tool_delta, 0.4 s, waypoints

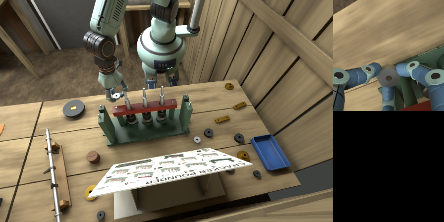R -206 564 468, 0 100 -1, 71 0 -70, 25, tips 0 -20 146, 17 10 146, -19 10 146. Base. Camera 685, 3 82 57, 100 -4 0

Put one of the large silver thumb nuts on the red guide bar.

R466556438500501448485t500515493i481488489m519491490 B500500500
